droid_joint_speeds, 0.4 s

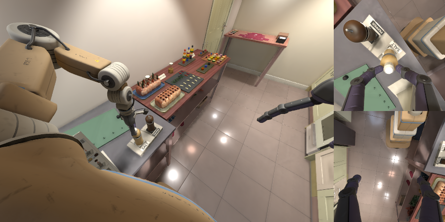R joints 135 15 -109 92 -84 43 72, 374 -165 439, 0 0 -100, 0 100 0, 126, tips 0 -74 146, 0 74 147. L joints 109 56 -127 132 -67 -6 -154, 272 344 180, 0 0 -100, -71 -71 0, 27, tips 0 22 146, 0 -21 146. Torso joints 670. Base. Head 30 48. Camera 84 41 678, 58 33 -75, 50 -87 0

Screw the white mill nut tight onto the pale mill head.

[0.03, -0.01, -0.01, -0.03, -0.02, 0.03, -0.03, 0.00, 0.000, 0.000, 0.000, 0.000, 0.000, 0.000, 0.02, 0.02, 0.03, 0.01, -0.04, 0.05, 2.07, 0.76, 0.000, 0.003, 0.000, 0.000, 0.000, 0.000, -0.012, 0.000, 0.000, 0.000, 0.00, 0.00]
